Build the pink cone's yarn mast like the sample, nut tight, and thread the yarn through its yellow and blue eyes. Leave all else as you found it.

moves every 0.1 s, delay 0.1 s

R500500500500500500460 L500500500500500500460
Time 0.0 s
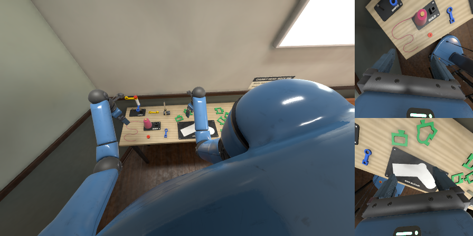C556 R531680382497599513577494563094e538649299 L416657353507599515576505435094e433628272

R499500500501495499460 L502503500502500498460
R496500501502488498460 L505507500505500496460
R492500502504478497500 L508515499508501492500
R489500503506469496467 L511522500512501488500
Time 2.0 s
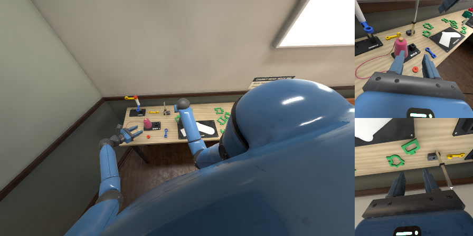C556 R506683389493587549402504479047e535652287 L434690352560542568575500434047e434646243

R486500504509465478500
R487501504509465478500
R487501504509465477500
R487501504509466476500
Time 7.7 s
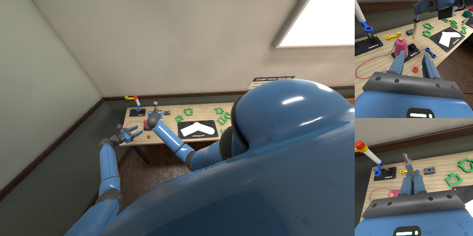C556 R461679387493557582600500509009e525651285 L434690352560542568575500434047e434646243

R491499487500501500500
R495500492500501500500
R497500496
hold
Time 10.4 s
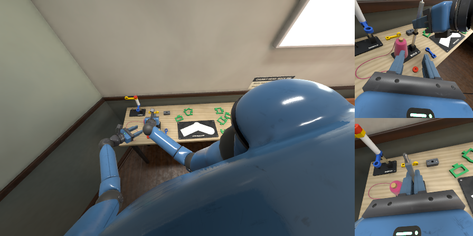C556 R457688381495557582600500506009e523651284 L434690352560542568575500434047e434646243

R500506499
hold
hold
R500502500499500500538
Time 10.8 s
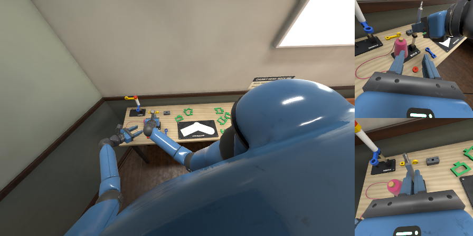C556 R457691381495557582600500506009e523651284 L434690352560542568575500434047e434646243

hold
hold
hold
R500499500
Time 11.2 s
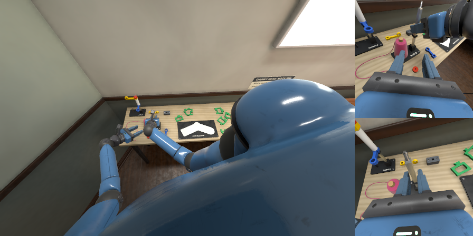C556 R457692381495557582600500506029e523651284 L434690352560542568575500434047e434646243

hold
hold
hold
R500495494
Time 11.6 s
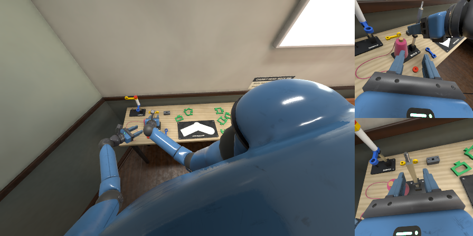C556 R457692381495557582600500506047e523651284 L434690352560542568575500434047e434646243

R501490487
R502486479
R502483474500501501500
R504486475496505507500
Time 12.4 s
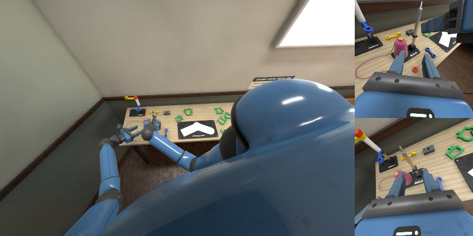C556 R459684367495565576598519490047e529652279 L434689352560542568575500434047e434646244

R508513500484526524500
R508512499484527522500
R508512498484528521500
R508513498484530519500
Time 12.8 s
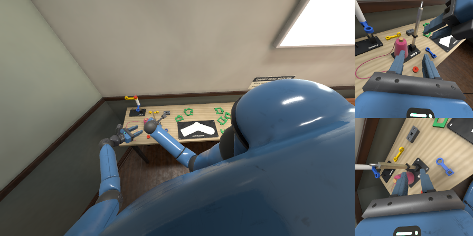C556 R463690366495580560572544447034e528652281 L434690352560542568575500434047e434646243

R508513499484531517500
R508512499484532515500
R508511499484533514500
R508511498485533512500
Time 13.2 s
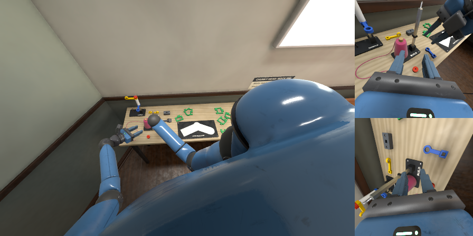C556 R466696366496591541526540412034e525651286 L434690352560542568575500434047e434646243

R508512498484534510500
R508512498484534508500
R508510498485534506500
R508511498485535504500
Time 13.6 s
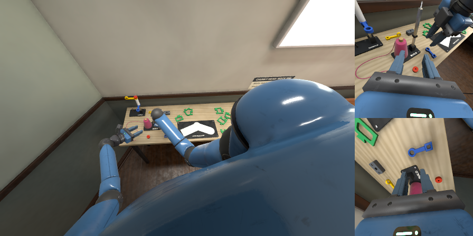C556 R470701365496598520472518406034e523649292 L434690352560542568575500434047e434646243

R507511498484536503500
R508510498484536501500
R508510498485536499500
R508510498485535496500
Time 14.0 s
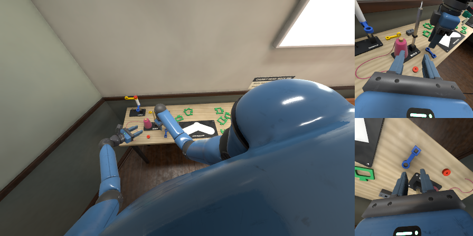C556 R473706364497600497426496433034e521647299 L434690352560542568575500434047e434646243

R508509498485534495500
R507508499486532494500
R506507499488528493500
R505505499491521494500
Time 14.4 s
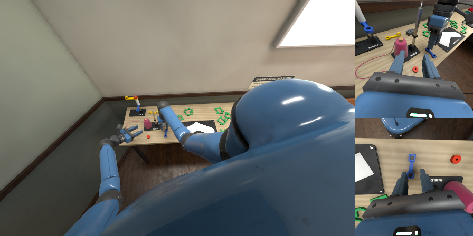C556 R477711363497597476402492481034e518642309 L434690352560542568575500434047e434646243

R504504499494515495500
R502502499496509497500
R501501499498505498500
hold
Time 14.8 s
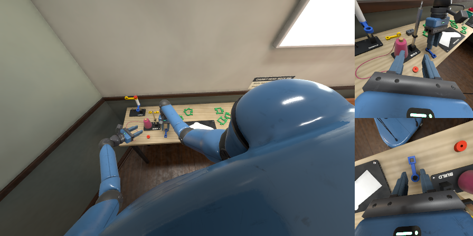C556 R478713363497594467400499506034e517639314 L434690352560542568575500434047e434646243

hold
hold
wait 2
R500506498499498500500
R500513495499497500500
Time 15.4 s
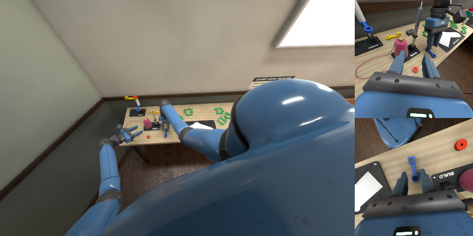C556 R479713363497594466400500508034e517639314 L434690352560542568575500434047e434646243

R499517494500497501500
R499518494
R500514495500499500500
R500508497
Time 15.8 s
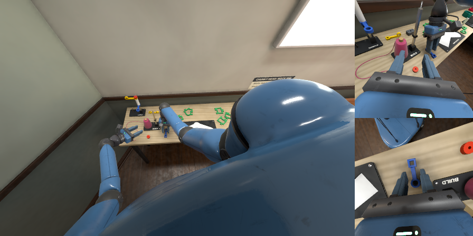C556 R478720361498594465400499504034e516639315 L434690352560542568575500434047e434646243

R500503499
hold
R500500499500500500466
hold
hold
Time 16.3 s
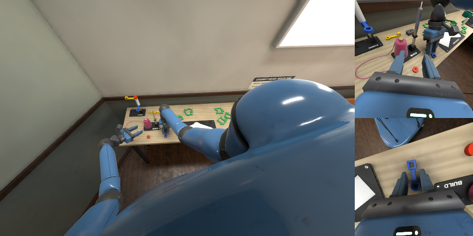C556 R478722360498594465400500503034e516638315 L434690352560542568575500434047e434646243

hold
hold
hold
hold
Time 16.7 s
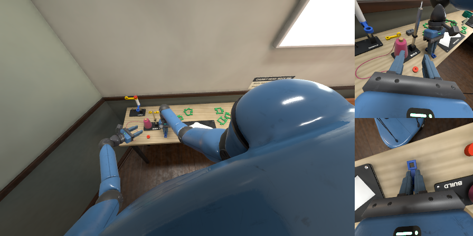C556 R478722360498594465400500503011e516638315 L434690352560542568575500434047e434646243

hold
R501493500
R501485501500499500500
R500477501502494502500
R499472502503486505500
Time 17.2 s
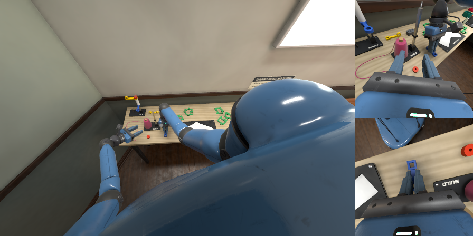C556 R478718360499594466400499502011e516639314 L434690352560542568575500434047e434646243

R497474504505475508500
R496478505508466510500
R496480506509462510500
R496480506509462510500
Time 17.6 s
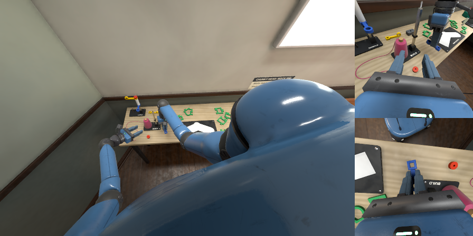C556 R477707362499597475409488460011e518642309 L434690352560542568575500434047e434646243

R497480506509461508500
R497481506509461506500
R496480507509461505500
R496480506509460504500
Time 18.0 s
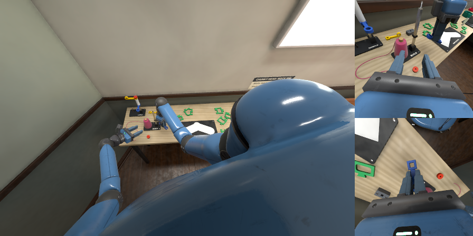C556 R475698365498599488449489415011e519644305 L434690352560542568575500434047e434646243

R497480506509460503500
R497480506509460502500
R496480506509461500500
R496480506509461499500
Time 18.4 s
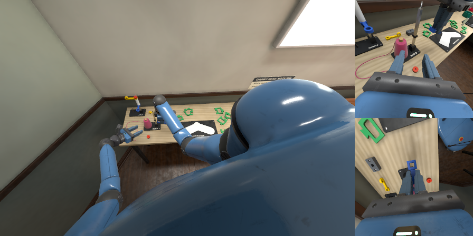C556 R474689368498600501507501400011e519645302 L434690352560542568575500434047e434646243

R496480506509460498500
R497480506509460496500
R497480506509461495500
R496479506510461494500
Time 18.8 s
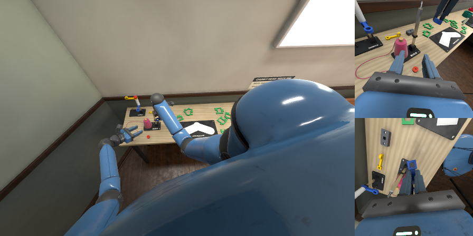C556 R472680370498599514563512423011e519646301 L434690352560542568575500434047e434646243

R496479506510461493500
R497480506509462491500
R497482506508466491500
R497484505507471492500
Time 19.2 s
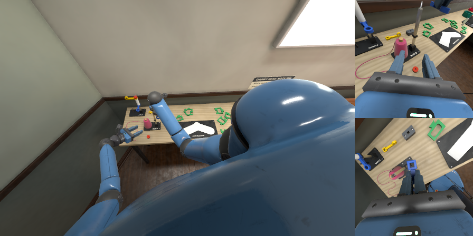C556 R471671373498596526596510473011e518646300 L434690352560542568575500434047e434646243

R498488504506478493500
R499491503504485495500
R499495501502490497500
R499497500501494498500
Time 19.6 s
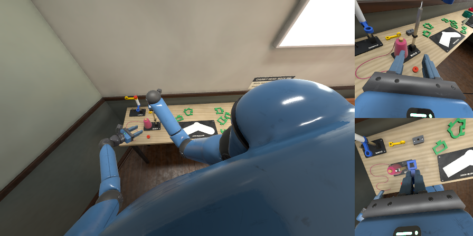C556 R470666375498594533600501503011e517646300 L434690352560542568575500434047e434646243

hold
hold
hold
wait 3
R494500499
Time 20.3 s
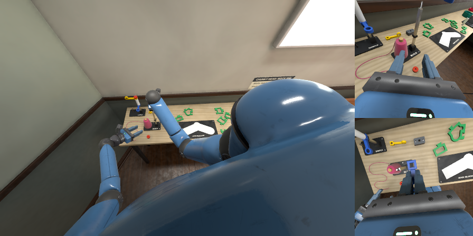C556 R470666375498594533600500507011e517646300 L434690352560542568575500434047e434646243

R487501497501500500500
R480501496
R476502495
R480505496
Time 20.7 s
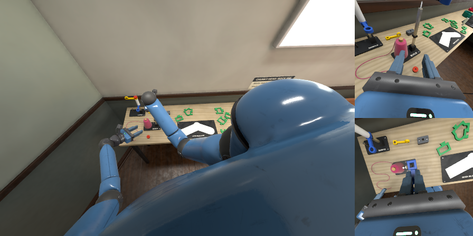C556 R463667374498594534600500506011e514645300 L434690352560542568575500434047e434646243

R486508497
R493510498501500501500
R499511499
R501512500
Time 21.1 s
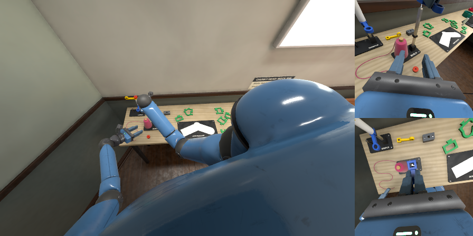C556 R458671372497594535600500506011e512644299 L434690352560542568575500434047e434646243

R501512500
R500510500
R500507500
R500503500
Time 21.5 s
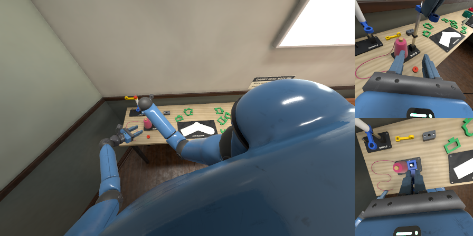C556 R458675373497594535600501506011e513645298 L434690352560542568575500434047e434646243

hold
hold
R500506500
R500514500
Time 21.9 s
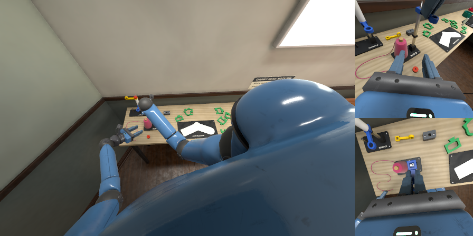C556 R458676373497594535600501506011e513645298 L434690352560542568575500434047e434646243

R500521500
R500526500
R500529499
R500528499
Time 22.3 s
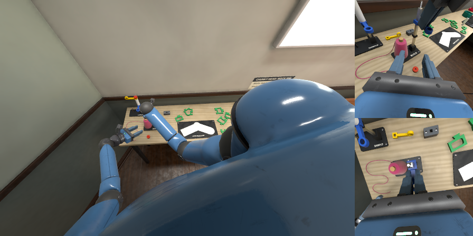C556 R458687373497594535600500506011e515646297 L434690352560542568575500434047e434646243

R500522500
R500516500
R500511500
R500507500
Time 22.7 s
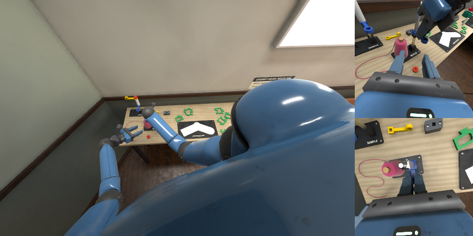C556 R458696373497594535600500506011e516647296 L434690352560542568575500434047e434646243

R500503500
hold
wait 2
R501501500499500500523
hold
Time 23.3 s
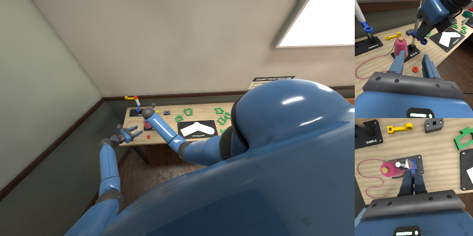C556 R458697373497594535600501506011e516647296 L434690352560542568575500434047e434646243

hold
hold
hold
hold
hold
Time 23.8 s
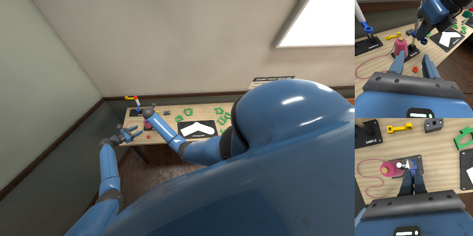C556 R458697373497594535600501506011e516647296 L434689352560542568575500434047e434646243

hold
hold
hold
hold
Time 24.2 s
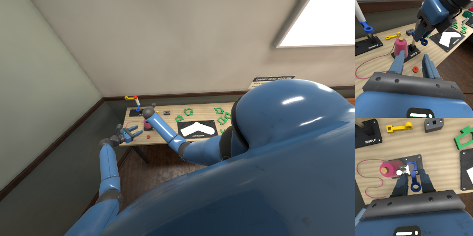C556 R458697373497594534600501506034e516647296 L434690352560542568575500434047e434646243

hold
R500493497 L503496496
R501485493 L506492492
R504481487 L509487486
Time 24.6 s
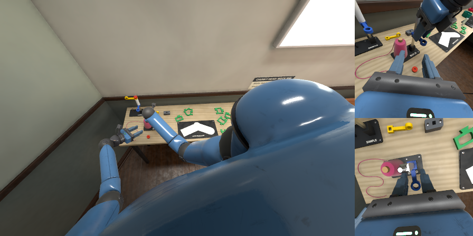C556 R458695372497594534600501506034e516647295 L435688351560542568575500434047e435646242

R508481482 L512483482
R513487477 L513483482
R516496475 L511485485
R513500481 L507490490
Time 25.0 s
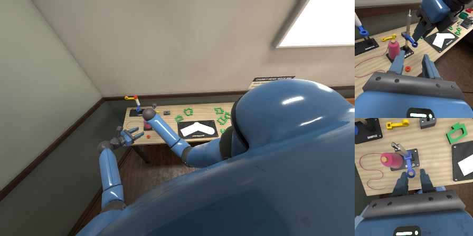C556 R462689363497594535600501507034e520649291 L440682344560543568575500434047e439650234

R507500490 L504495495
R503501496 L501498499
hold
hold
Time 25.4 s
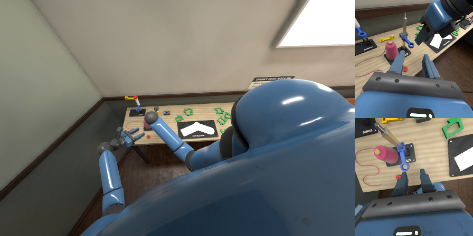C556 R465689359497594534600501507034e524651286 L441680342560542568575500434047e441651231

hold
R500499500
hold
hold
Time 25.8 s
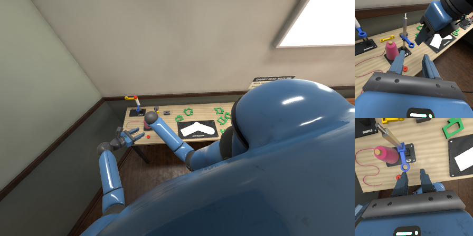C556 R465689359497594534600501506034e524651286 L441680342560542568575500434047e441651231

hold
B501500498
B502500491
B504499480
B506498470
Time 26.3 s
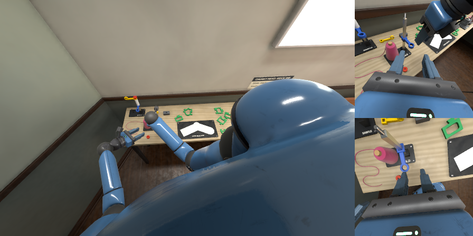C556 R465689359497594535600501506034e524651286 L441680342560542568575500434047e441651231

L501500501 B508498461
B510498452
B511497444
B513496437
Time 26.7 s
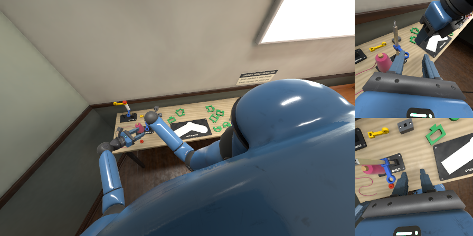C556 R465689359497594535600501506034e524651286 L441679342560542568575500434047e441651231

B514496431
B515496427
B515496424
B515496423
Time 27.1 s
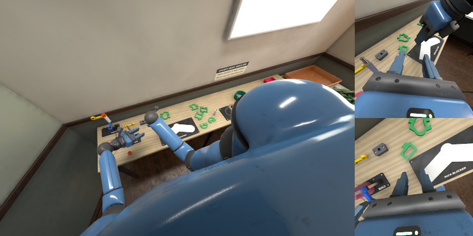C556 R465689359497594534600501506034e524651286 L441680342560542568575500434047e441651231

B515496422
B515496423
B515496425
B515496430
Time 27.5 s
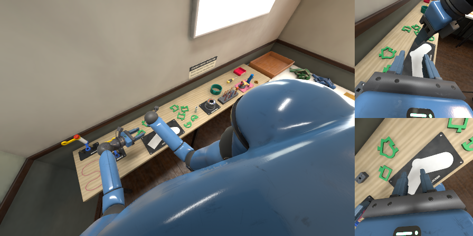C556 R465689359497594534600501506034e524651286 L441680342560542568575500434047e441651231

B513496435
B512497441
B510498448
B509498456
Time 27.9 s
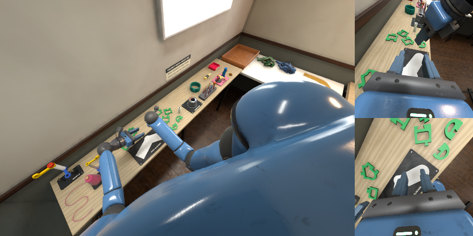C556 R465689359497594534600501507034e524651285 L441680342560542568575500434047e441651230

L500499498 B507498466
B505499476
B503500486
hold
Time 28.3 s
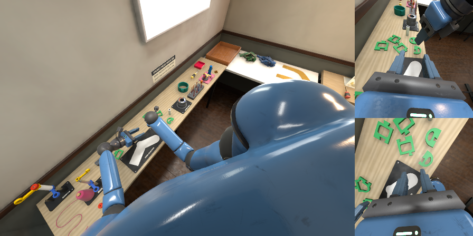C556 R465689359497594534600501507034e524651286 L441680342560543568575500434047e441651230

hold
hold
hold
hold
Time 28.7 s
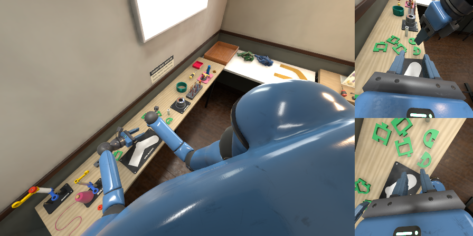C556 R465689359497594534600501506034e524651286 L441680342560542568575500434047e441651231

hold
R502502506503501500521 L493498497
R505505513506501500500 L485495492499499501500
R508509522510502499500 L475492486498498501500
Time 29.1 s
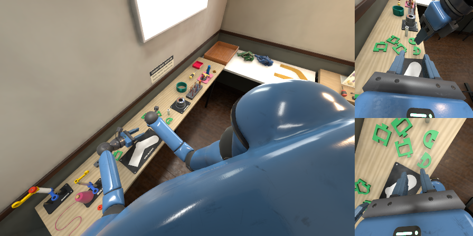C556 R465689360497593536600501506034e524651286 L440679341560542568575500434047e441651230

R511512531514503499500 L466489481498497501500
R514515539518504499500 L459487477498496501500
R516517544520504500500 L455486475497496502500
R515516543520504500500 L454486475497496502500
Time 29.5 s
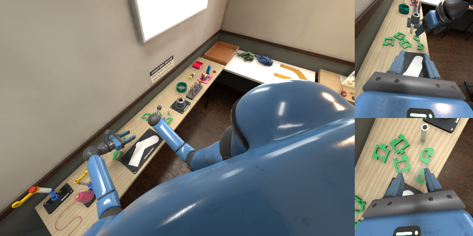C556 R470694374501584554600499501055e526651286 L425675334556545569578499437047e439651228

R514515540520504500500 L453485475497496502500
R512512533517503500500 L453485475498496502500
R509509525513502500500 L453485475498496502500
R506505518509501500500 L453485475497496501500
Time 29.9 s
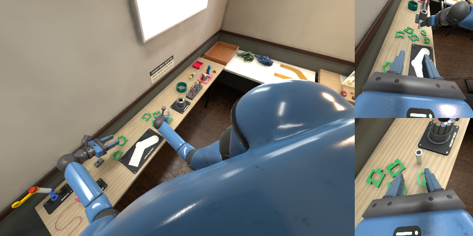C556 R476701391504566575600499495055e526651287 L405668322550550571582499443047e433650227

R504503512506501501500 L453485475497496501500
R503503507504501501500 L452485475498496502500
R502502503502500500500 L453485475498496502500
R501500501 L454485475498496502500
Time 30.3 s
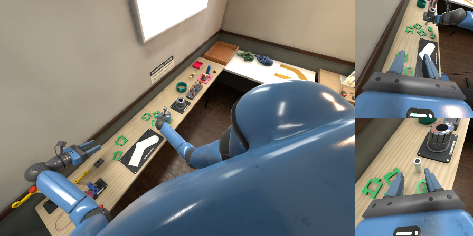C556 R478703397505558581600500494055e525650289 L384662311545553572585499448047e424648228

L456486476498496502500
L462488479498496501500
L469489483499496501500
L477492488499498501500
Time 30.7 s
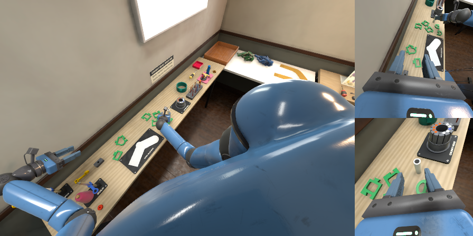C556 R478703397505558582600500494055e525650290 L365656301539556573588499453047e413644227

L484495492499499501500
L491497495
L496498497500499500500
L498499499
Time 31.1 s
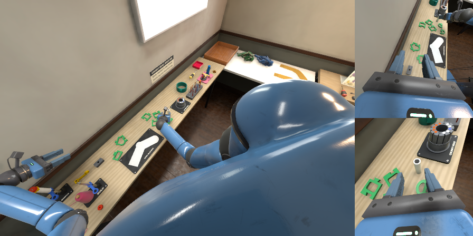C556 R478703397505558582600500494055e525650289 L357653296537557573589500455047e408641227

hold
hold
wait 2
R502503505
R504507510
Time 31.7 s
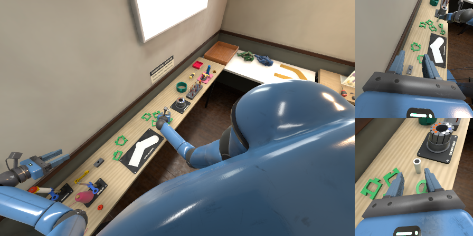C556 R478703397505558582600500494055e525650289 L356653296536557574590500456047e407641227

R506511515501501500500
R507514519
R507515520500501500500
R506514518
